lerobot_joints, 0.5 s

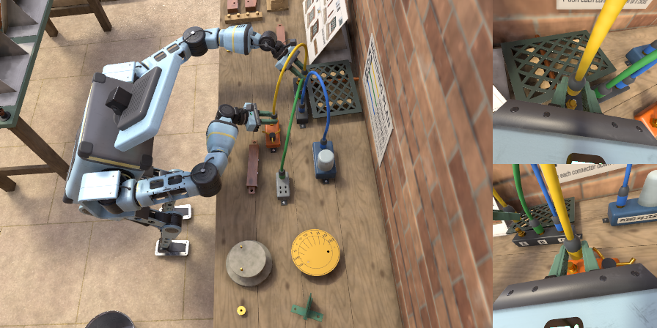R joints 125 -2 -99 83 -155 74 93, 656 119 94, 90 14 -40, 16 -99 0, 26. L joints 126 42 -94 54 -62 41 -32, 797 326 106, 68 -43 -59, -53 -85 1, 26. Torso joints 306. Base. Camera 692 -887 1529, -9 49 -87, 99 -2 -11
{"right_j1.pos": 125.1, "right_j2.pos": -2.0, "right_j3.pos": -99.0, "right_j4.pos": 83.4, "right_j5.pos": -155.0, "right_j6.pos": 73.9, "right_j7.pos": 92.8, "right_grip.pos": 23, "left_j1.pos": 126.1, "left_j2.pos": 41.7, "left_j3.pos": -93.6, "left_j4.pos": 54.0, "left_j5.pos": -61.9, "left_j6.pos": 40.6, "left_j7.pos": -31.6, "left_grip.pos": 24, "t1.pos": 306.2, "forward.pos": 0.0, "left.pos": 0.0, "turn_left.pos": 0.0}

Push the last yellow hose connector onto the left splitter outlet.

{"right_j1.pos": 126.2, "right_j2.pos": -3.9, "right_j3.pos": -100.4, "right_j4.pos": 81.8, "right_j5.pos": -153.8, "right_j6.pos": 73.3, "right_j7.pos": 93.9, "right_grip.pos": 0, "left_j1.pos": 126.0, "left_j2.pos": 42.6, "left_j3.pos": -93.3, "left_j4.pos": 54.4, "left_j5.pos": -61.8, "left_j6.pos": 40.7, "left_j7.pos": -32.1, "left_grip.pos": 0, "t1.pos": 306.6, "forward.pos": 0.0, "left.pos": 0.0, "turn_left.pos": 0.0}
